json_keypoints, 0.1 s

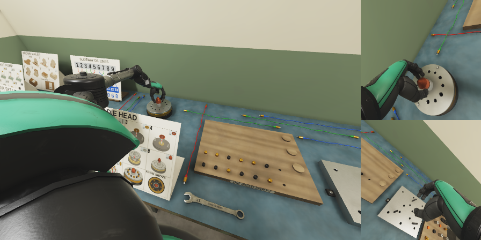R 602 -301 307, 1 0 -100, 87 50 1, 31, tips 15 23 124, 24 70 125, 6 70 125, -10 40 66, -21 39 60. L 490 654 103, -1 1 -100, -99 15 1, 37, tips 15 -21 124, 24 -72 125, 6 -73 125, -10 -42 56, -22 -41 51. Base. Head 43 40. Camera 72 58 558, 54 52 -66, 69 -73 -2
{"right": {"points": [600.4, -301.0, 426.9, 579.4, -313.8, 306.7, 623.9, -288.3, 307.1], "thumb": [14.6, 23.3, 124.4], "index": [23.7, 69.5, 125.1], "middle": [5.9, 69.9, 124.9], "ring": [-9.9, 40.4, 65.7], "little": [-21.4, 38.6, 59.8]}, "left": {"points": [490.7, 652.8, 222.5, 461.9, 657.9, 102.8, 517.8, 649.5, 102.3], "thumb": [15.0, -20.9, 124.2], "index": [23.9, -72.5, 125.4], "middle": [5.6, -72.5, 125.5], "ring": [-10.0, -42.2, 56.2], "little": [-21.8, -41.0, 51.4]}, "base": [0.0, 0.0, 0.000], "head": [0.758, 0.705]}

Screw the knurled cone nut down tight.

{"right": {"points": [600.2, -301.2, 427.0, 579.2, -313.9, 306.8, 623.9, -288.4, 307.3], "thumb": [14.5, 23.4, 123.7], "ring": [-10.0, 40.4, 65.7], "little": [-21.1, 38.6, 59.9]}, "left": {"points": [490.2, 653.4, 222.3, 461.1, 658.3, 102.6, 517.6, 650.3, 102.1], "thumb": [15.2, -20.4, 124.2], "index": [23.8, -72.5, 125.3], "middle": [5.6, -72.8, 125.5], "ring": [-10.0, -41.5, 59.8], "little": [-21.7, -40.2, 54.1]}, "base": [0.0, 0.1, 0.000]}
